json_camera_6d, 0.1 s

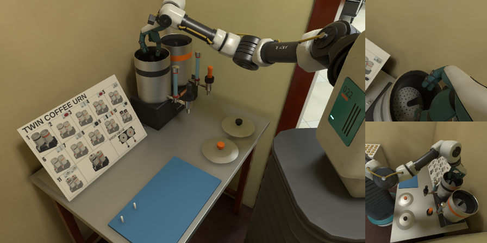R -127 -288 1113, -1 77 64, -82 -37 43, 47, tips 15 16 124, 23 77 126, 7 78 125, -10 41 66, -22 39 60. Base. Camera 833, 1 -77 -64
{"arm": {"position": [-0.127, -0.288, 1.113], "rotation": [-0.568, 0.523, -0.635, -0.823, -0.369, 0.432], "gripper": 0.047, "thumb": [0.015, 0.016, 0.124], "index": [0.023, 0.077, 0.126], "middle": [0.007, 0.078, 0.125], "ring": [-0.010, 0.041, 0.066], "little": [-0.022, 0.039, 0.060]}, "base": [0.000, 0.000, 0.000]}

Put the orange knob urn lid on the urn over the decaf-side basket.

{"arm": {"position": [-0.137, -0.281, 1.073], "rotation": [-0.569, 0.524, -0.634, -0.823, -0.369, 0.433], "gripper": 0.047, "thumb": [0.015, 0.016, 0.124], "index": [0.023, 0.078, 0.125], "middle": [0.007, 0.078, 0.125], "ring": [-0.010, 0.041, 0.065], "little": [-0.021, 0.039, 0.060]}, "base": [0.000, 0.000, 0.000]}
